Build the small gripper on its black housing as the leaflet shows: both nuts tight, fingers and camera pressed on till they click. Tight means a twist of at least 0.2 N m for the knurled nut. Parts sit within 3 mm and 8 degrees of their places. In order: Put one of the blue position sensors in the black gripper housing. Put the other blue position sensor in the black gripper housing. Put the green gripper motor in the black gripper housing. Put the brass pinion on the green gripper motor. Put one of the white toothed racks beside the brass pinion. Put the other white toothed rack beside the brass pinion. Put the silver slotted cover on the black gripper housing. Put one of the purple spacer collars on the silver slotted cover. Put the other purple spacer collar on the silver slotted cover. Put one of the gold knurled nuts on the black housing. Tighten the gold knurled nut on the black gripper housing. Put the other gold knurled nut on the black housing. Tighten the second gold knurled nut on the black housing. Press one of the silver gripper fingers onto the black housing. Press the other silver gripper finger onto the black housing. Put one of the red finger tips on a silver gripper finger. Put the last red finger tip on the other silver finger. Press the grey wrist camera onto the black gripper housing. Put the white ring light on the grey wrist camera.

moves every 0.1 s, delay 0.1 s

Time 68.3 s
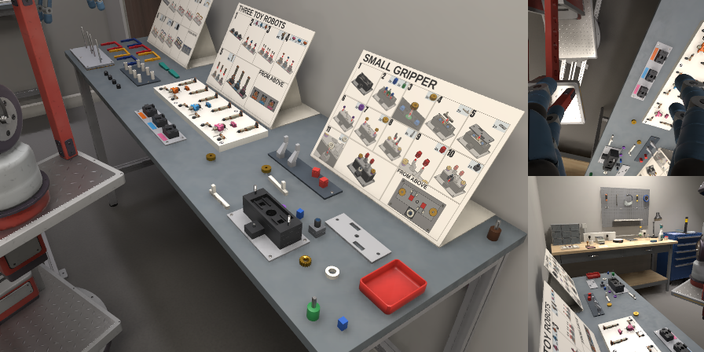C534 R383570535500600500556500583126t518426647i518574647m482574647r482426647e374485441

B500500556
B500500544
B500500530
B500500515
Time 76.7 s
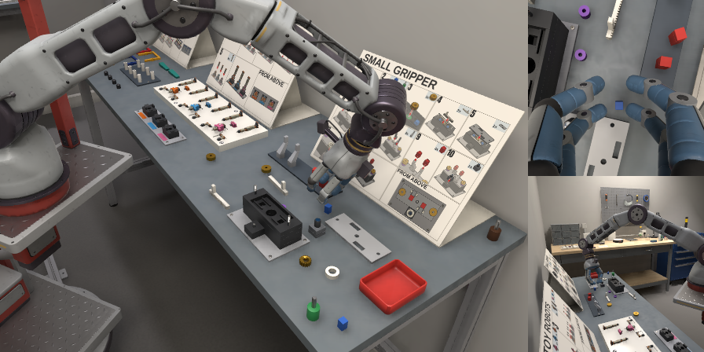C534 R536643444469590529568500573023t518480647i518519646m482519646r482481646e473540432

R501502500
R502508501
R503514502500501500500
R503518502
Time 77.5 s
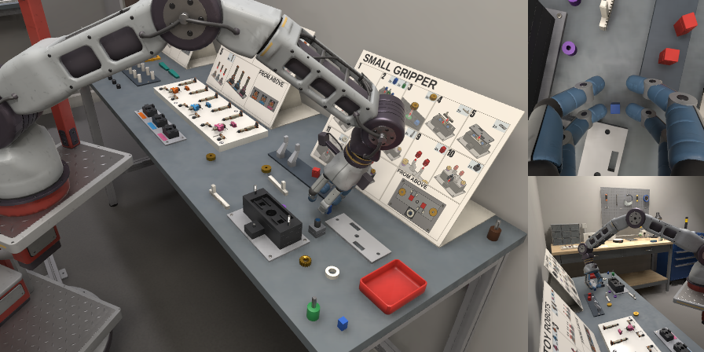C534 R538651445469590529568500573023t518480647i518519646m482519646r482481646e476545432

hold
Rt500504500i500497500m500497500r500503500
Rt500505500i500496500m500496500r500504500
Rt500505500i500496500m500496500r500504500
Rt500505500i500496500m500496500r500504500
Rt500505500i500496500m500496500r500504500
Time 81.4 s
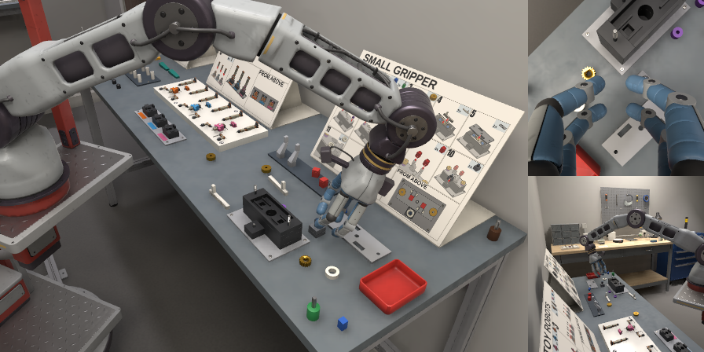C534 R536639411458591506511499599022t518481647i518519647m482520647r482480647e475546423

R498500433499463500500
R498498433499463500500
R499499434499463500500
R499500439499465500500
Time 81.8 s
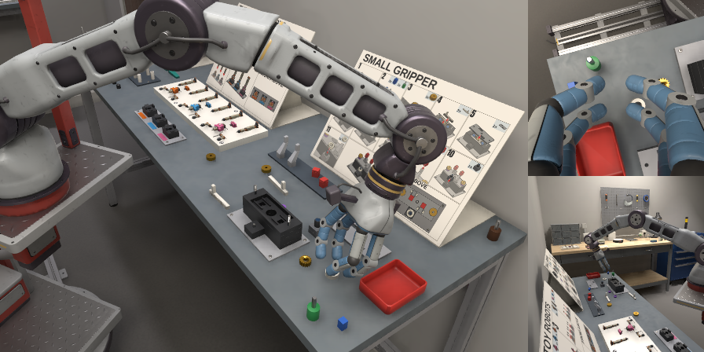C534 R535638383461591484461499592022t518481647i518519647m482520647r482480647e474547415

R499503447499470500500
R500509466499480500500
R500515483499490500500
R501512496
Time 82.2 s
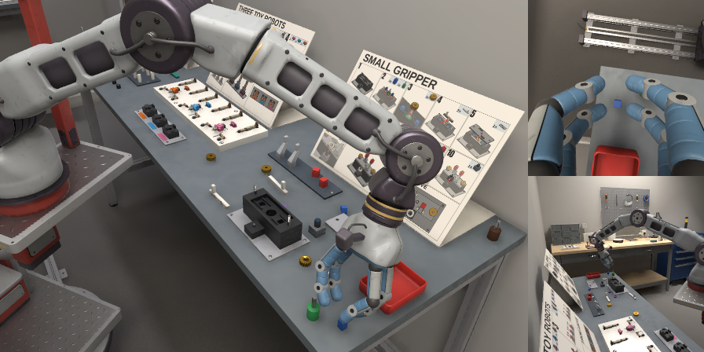C534 R535641364469591471431499572022t518481647i518519647m482520647r482480647e471546409

R500505499
R500501500500500499500
hold
R500500500
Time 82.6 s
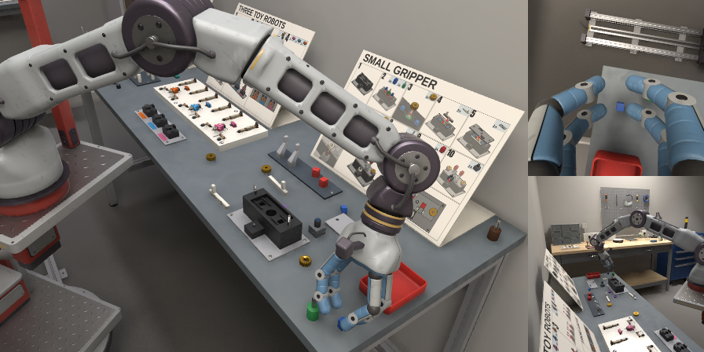C534 R535643363470591470430500571022t518481647i518519647m482520647r482480647e472547408

R500500501500502500500
R499499501500509500500
R499499501500519500500
R499499502500533500500
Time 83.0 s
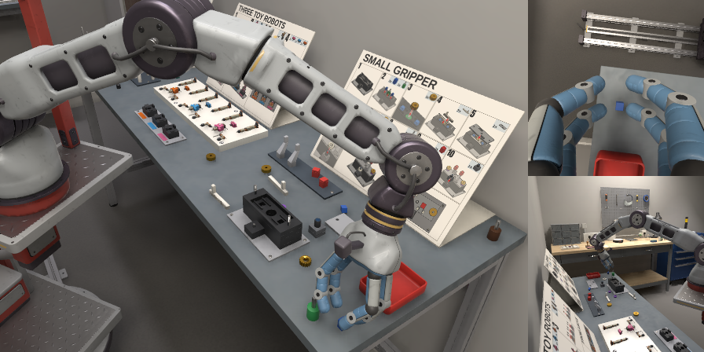C534 R535643364467591473436500577022t518481647i518519647m482520647r482480647e472548408

R499499504500543500500
R499499504500549500500
R499498504500550500500
R499499504501550500500
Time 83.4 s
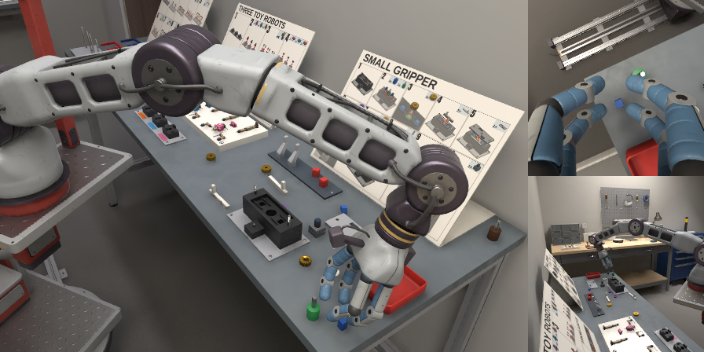C534 R534642366458591496491501600022t518481647i518519647m482520647r482480647e475559402

R500498504501550500500
R501498504501551500500
R502498504500551500500
R503498503500551500500
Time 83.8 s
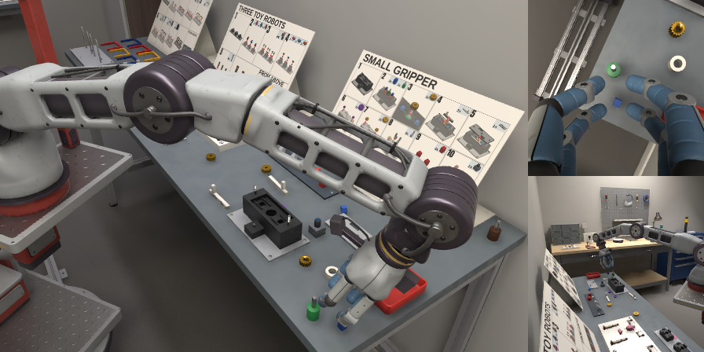C534 R534642369466591525559500581022t518481647i518519647m482520647r482480647e473566394

R503498503501550500500
R503498502501550500500
R503498502500551500500
R504498500500551500500
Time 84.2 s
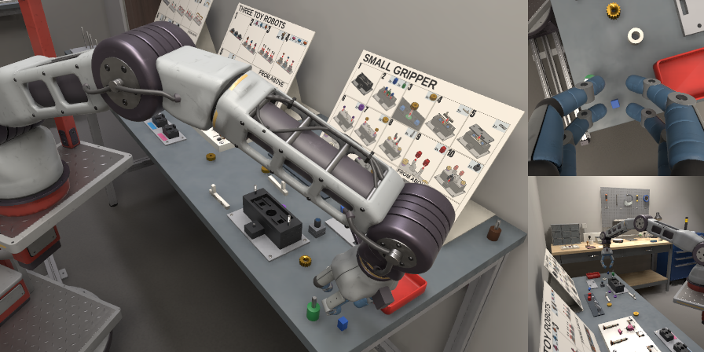C534 R537641370490590541597501523022t518481647i518519647m482520647r482480647e466554389

R504498500500551499500
R503498499500550499500
R503498499500550500500
R503499498500551500500
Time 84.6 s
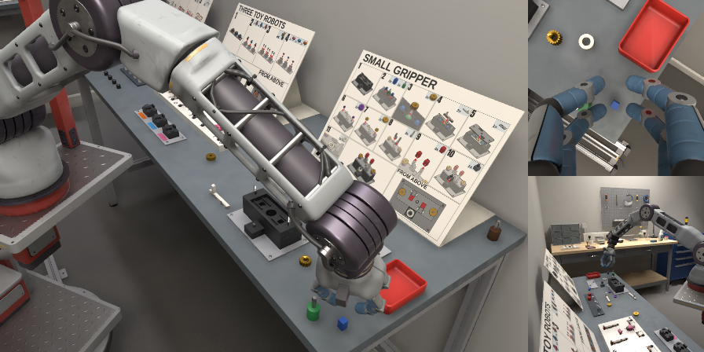C534 R539640370520590538589500454022t518481647i518519647m482520647r482480647e458538389

R503499498500551500500
R502498498499550500500
R501499498499549500500
R500499498500543500500
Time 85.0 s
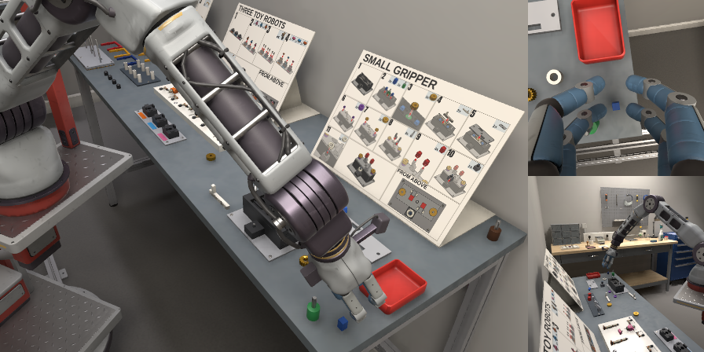C534 R540640368539591516537500407022t518481647i518519647m482520647r482480647e452525395

R500500498500537500500
R501500498500533500500
R500500498499530500500
R499500498499527501500
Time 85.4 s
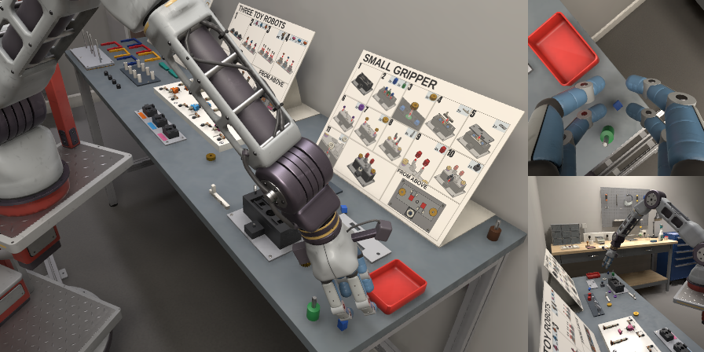C534 R541640367542590494486501401022t518481647i518519647m482520647r482480647e450520402

R499500498500525501500
R499500498500525500500
R499501498500526500500
R499501499499527500500
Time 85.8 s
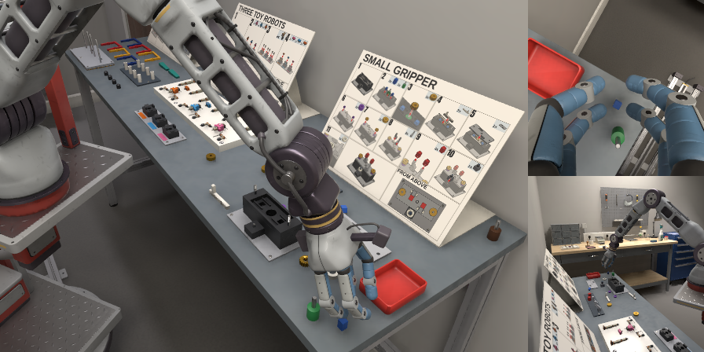C534 R540639366538591480452501412022t518481647i518519647m482520647r482480647e451519406

R499502498499527500500
R499502498499526500500
R499506498500522500500
R499510499500516500500
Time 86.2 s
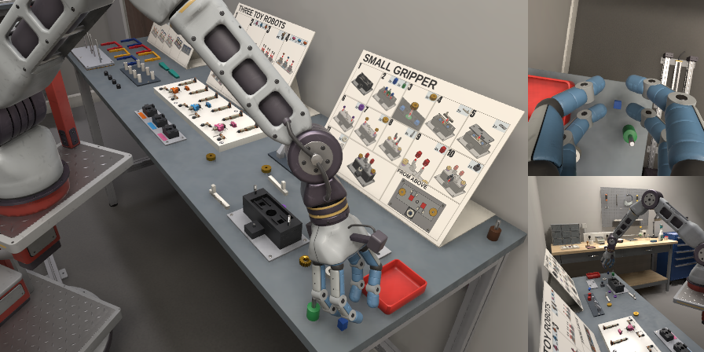C534 R539640365528591468424500434022t518481647i518519647m482520647r482480647e454520410

R499508499500509500500
hold
hold
hold
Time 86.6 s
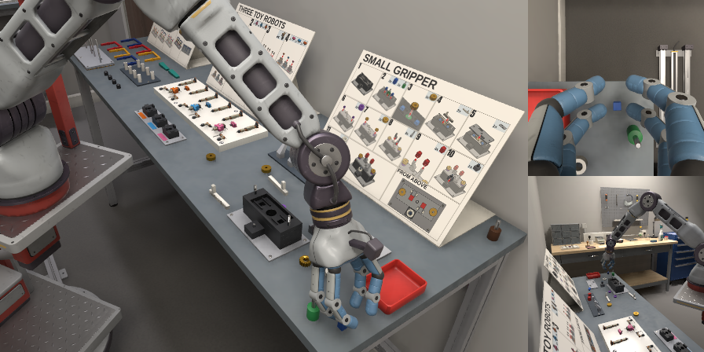C534 R539643365524591465418500443022t518481647i518519647m482520647r482480647e457523410

R499508501
R498515501
R498520501
R499517500499501500500
R500511500
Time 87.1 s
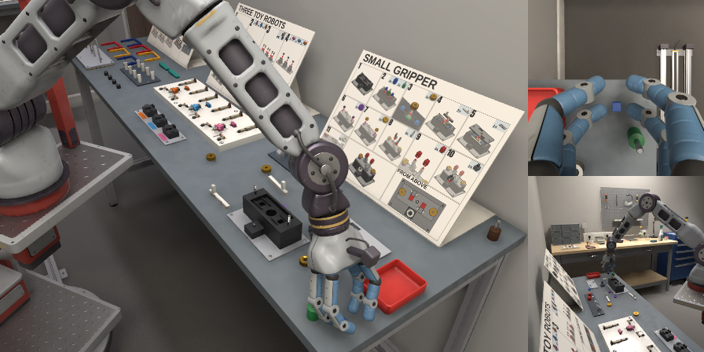C534 R538648365524591465418500443022t518481647i518519647m482520647r482480647e458525410

R500504500500500500500
hold
hold
Rt500503500i500498500m500498500r500503500
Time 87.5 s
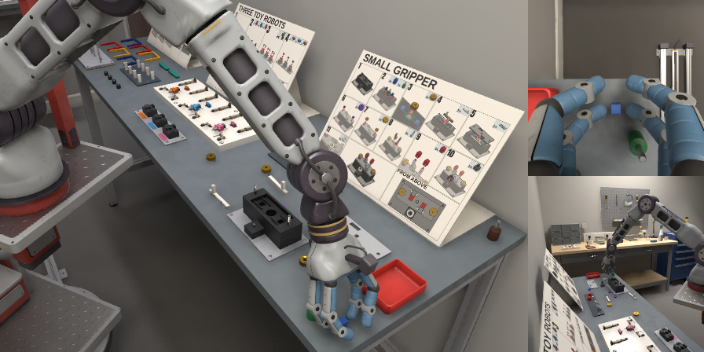C534 R538651365524591465417500444022t518481647i518519647m482520647r482480647e460527410

Rt500506500i500495500m500495500r500506500
Rt500506500i500495500m500495500
Rt500506500i500495500m500495500r500506500
Rt500506500i500494500m500495500r500506500
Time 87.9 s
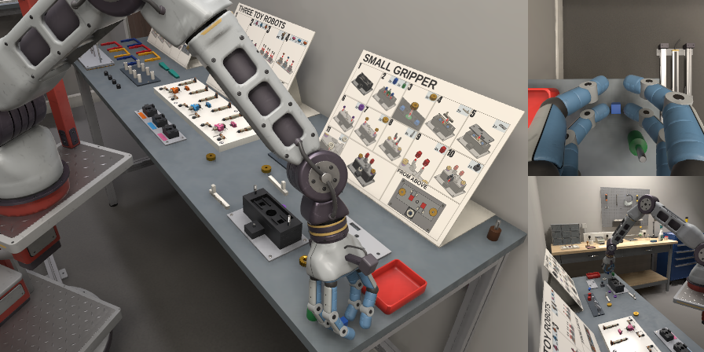C534 R538651365524591465417500444013t518486647i518515647m482516647r482485647e460527409

Rt500506500i500494500m500495500r500506500
Rt500506500i500494500m500499500r500502500
Ri500494500r500501499
R500500500t500502499i500497499m500495498r500506498
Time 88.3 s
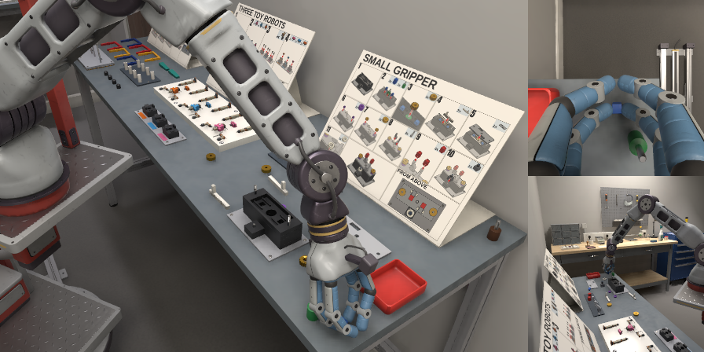C534 R538650365524591465417500444000t518493647i518509647m482514648r482488648e460527409

R500493500t500505497i500493496m500489496r500511496
R500486500t500508495i500489493m500485494r500516493
R500481500t500509496i500488494m500484494r500516493
R500483500t500508496r500516493
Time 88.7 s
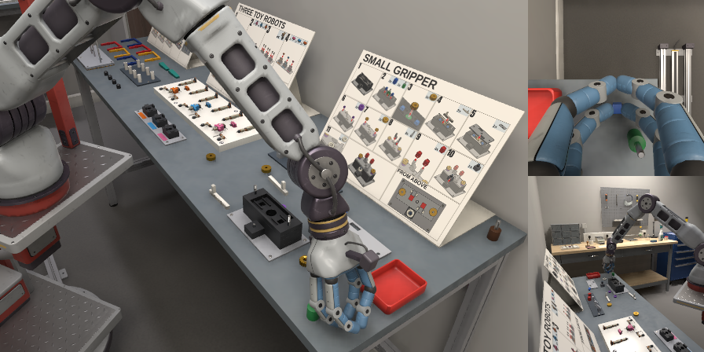C534 R538648365524591465417500444000t518495646i518507646m482513647r482489647e459525410

R500489500m500484493
R500496500
hold
hold
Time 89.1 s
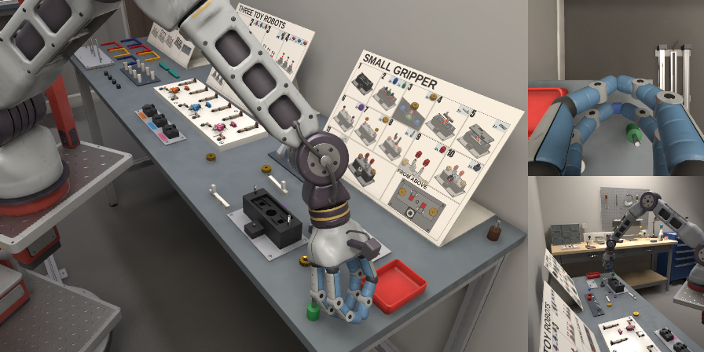C534 R538643365524591465417500444000t518496646i518507646m482512647r482490647e457523411

R500499500
R500490500
R500479501500499500500
R498465506500491500500
R496459512500483500500
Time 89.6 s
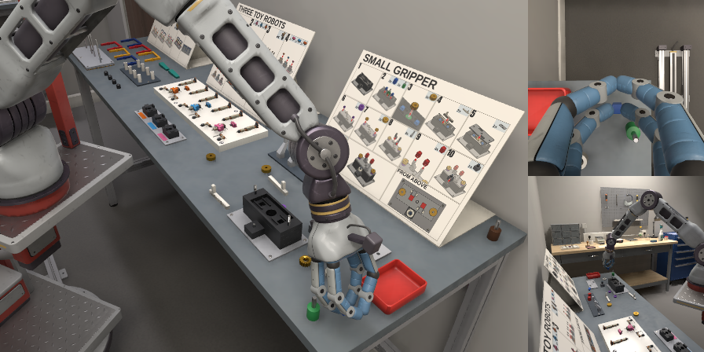C534 R538639365524590465418500443000t518496646i518507646m482512647r482490647e455520411

R494466517500475500500
R493483519501471501500
R493493520501469501500
R494495520501470500500
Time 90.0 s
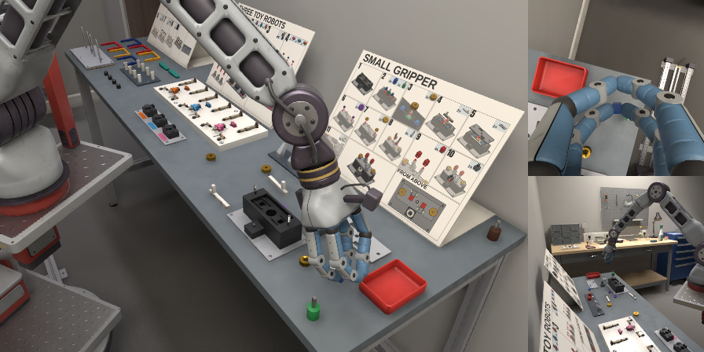C534 R536626371533591474439500421000t518496646i518507646m482512647r482490647e446511414

R494497520500471499500
R494499519500471500500
R493500520501470500500
R492501522501468500500
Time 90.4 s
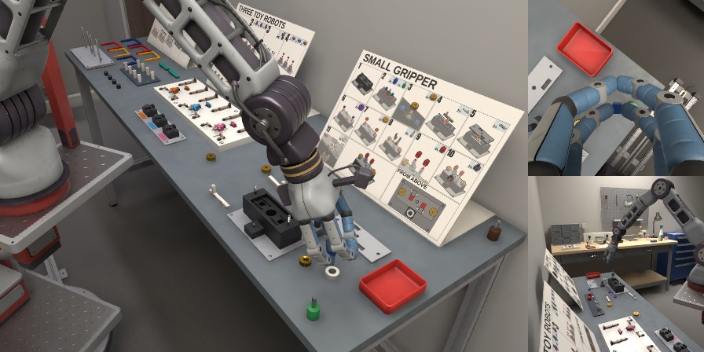C534 R534625380541590489475499403000t518496646i518507646m482512647r482490647e441507414

R491500523500467500500
R490499525500463500500
R488500528501457500500
R487500531501453500500
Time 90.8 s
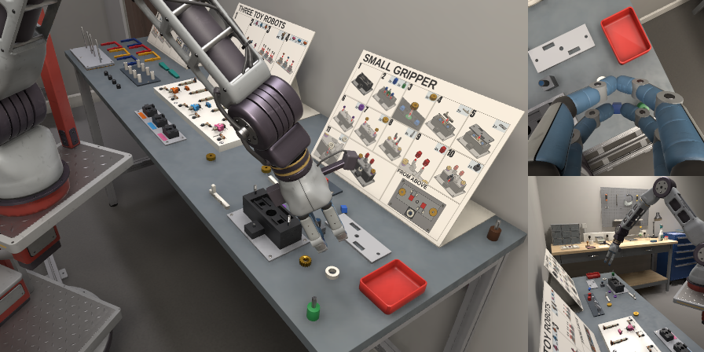C534 R530625389541591508521499402000t518496646i518507646m482512647r482490647e439506413

R486500532500452500500
R484500532500452500500
R484500531500452500500
R483501530500452500500
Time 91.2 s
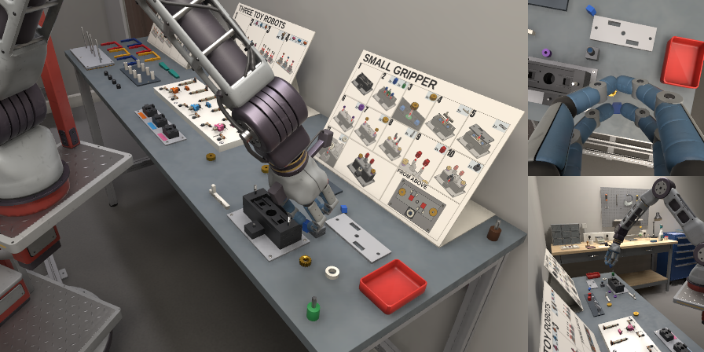C534 R524625403528591532576499435000t518496646i518507646m482512647r482490647e440507412

R483501529500452500500
R483502529500452501500
R484504528500452501500
R485512526500455501500
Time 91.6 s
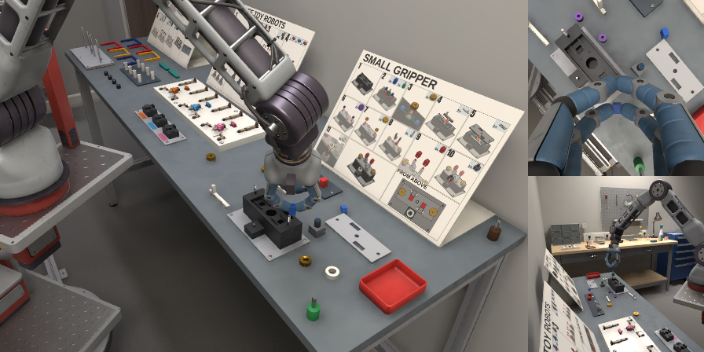C534 R516625415502591542600499497000t518496646i518507646m482512647r482490647e445510415

R486522523500460500500
R490529517500471500500
R495528509500485500500
R499519502500495500500
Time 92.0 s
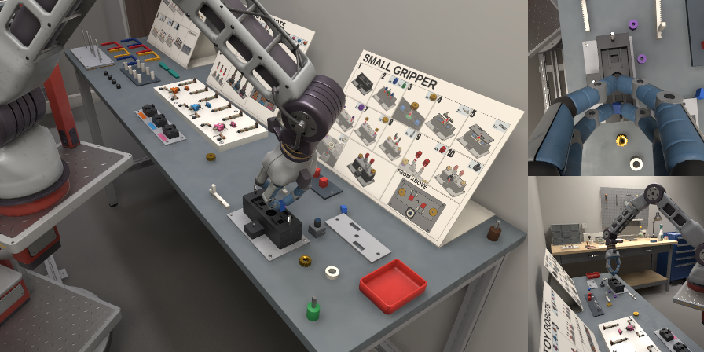C534 R510633424480591536586499550000t518496646i518507646m482512647r482490647e452515420

R500509500
hold
R500500500
hold
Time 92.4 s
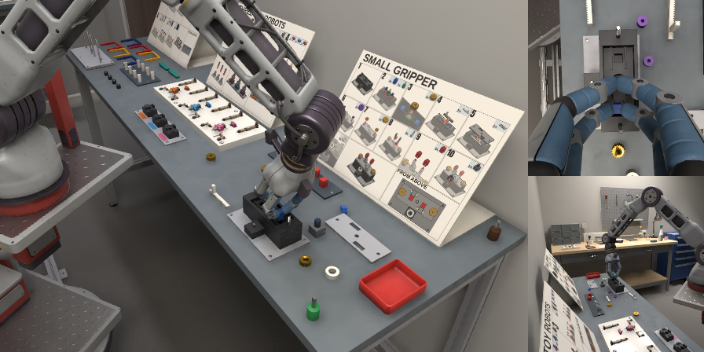C534 R510638425478591535584499554000t518496646i518507646m482512647r482490647e455518420

R501502501
R502505502
R502506502
hold
R501501501499500500500
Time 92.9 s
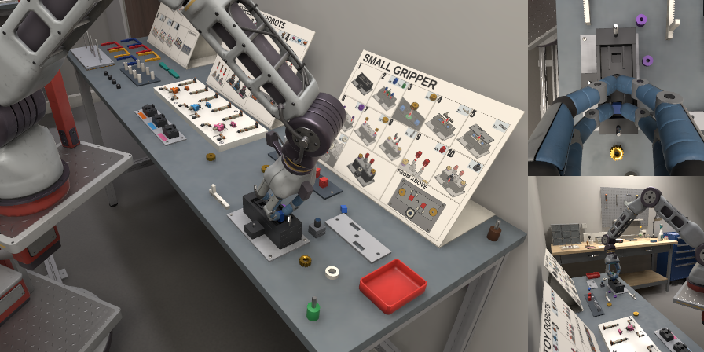C534 R510640426478591535584499554000t518496646i518507646m482512647r482490647e456518420

hold
R500500500
hold
hold
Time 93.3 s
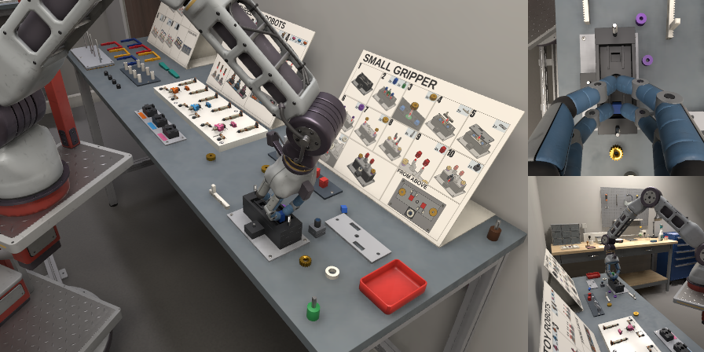C534 R510640426478591534584500554000t518496646i518507646m482512647r482490647e456519420

hold
R500501500501499501500
R500502500
R500503499
R500503500
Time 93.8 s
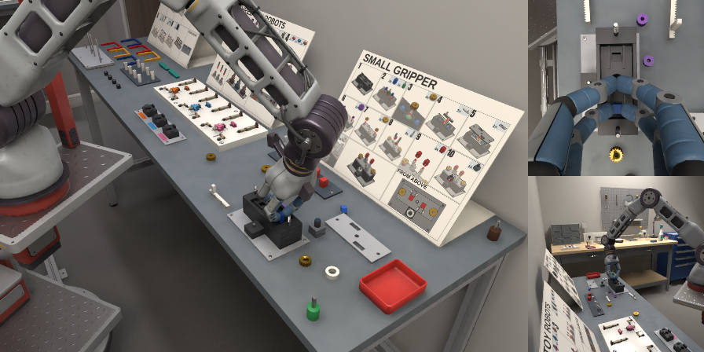C534 R510640426477591535584500555000t518496646i518507646m482512647r482490647e456519420

R500503500
hold
hold
Rm500485494
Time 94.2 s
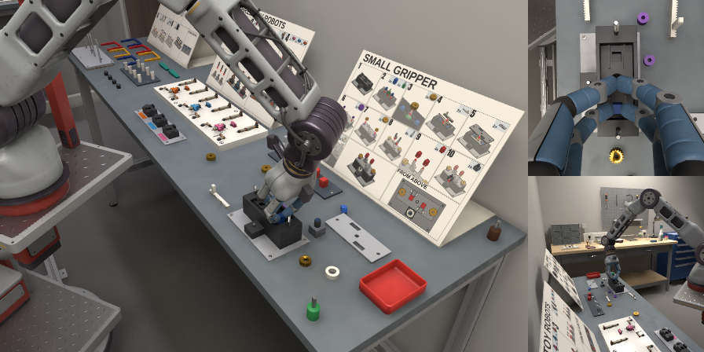C534 R510641426477591535584500555000t518496646i518507646m482512647r482490647e457520420

Rt500505497i500491496m500487495r500514494
Rt500499499i500498498m500494497r500506497
Rt500492500i500506500m500500499r500498499
Rt500491501i500508501m500502500r500496500
Rm500502500r500496500
Rm500502500r500497500
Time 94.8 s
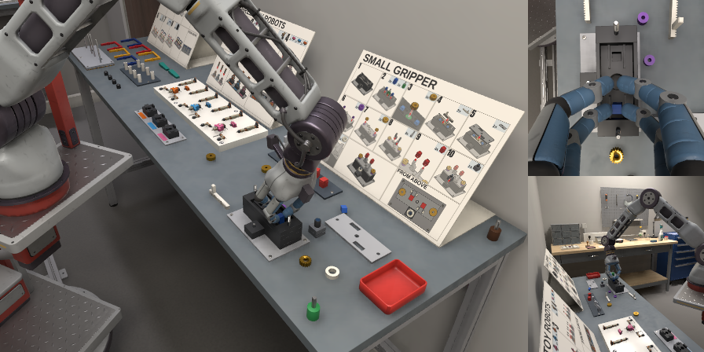C534 R510641426477591535584500555006t518489646i518511646m482514647r482487647e457520420

Rm500501500
Rt500499500r500498500
R500497500
R500491500
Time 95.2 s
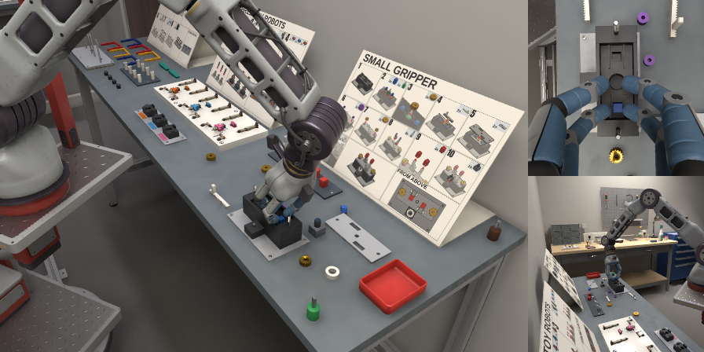C534 R510641426477591535584500555013t518485647i518514646m482515647r482486646e457520420

R500486500
R500485500r500501500
R500489500
Rr500501500
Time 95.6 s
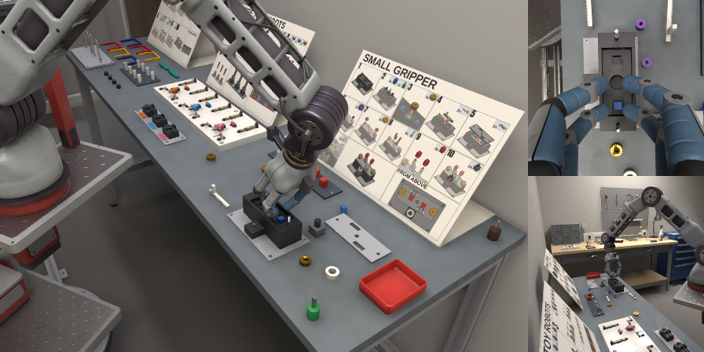C534 R510636426477591535584500555013t518485647i518514646m482515647r482485647e455517420

R500499500
hold
Ri500501500r500499500
R505500502501502500500t500496500i500504500m500503500r500496500
R513501506504506502500i500505500m500504500r500495500
R527502512508512504500
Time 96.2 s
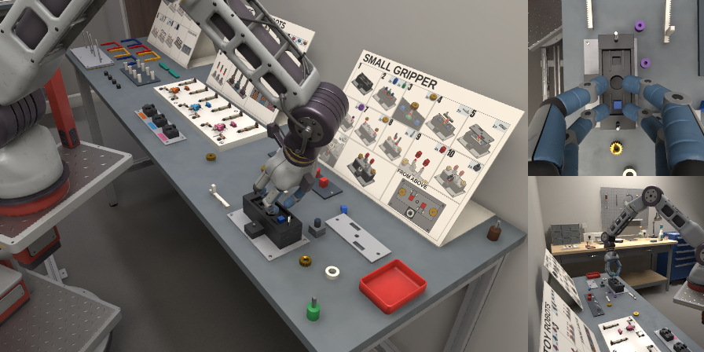C534 R511635426477591536584500554015t518484647i518515646m482516647r482484647e455517420

R540504518512517506500r500498500
R551505523516522506500
R557505526518525506500
R557505526519526504500
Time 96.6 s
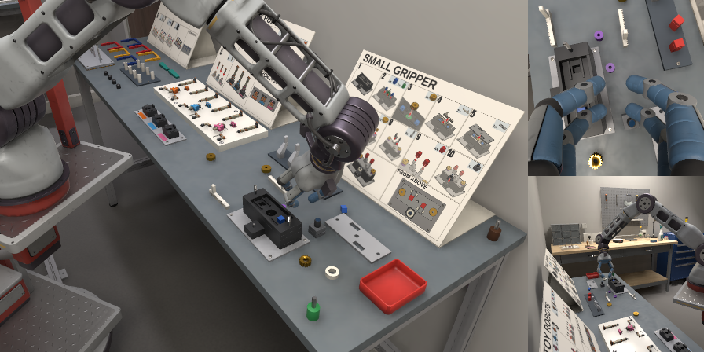C534 R526636433481582553594500534022t518481647i518519647m482519647r482481647e463528418

R554507525519525502500
R540511518515519501500
R522517509508511500500
R508515503503504499500
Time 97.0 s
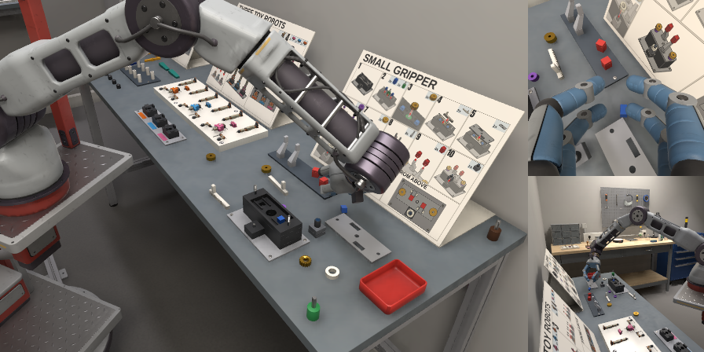C534 R547639443497566575600501503022t518481647i518519647m482519647r482481647e472544415

R502509501
hold
hold
hold
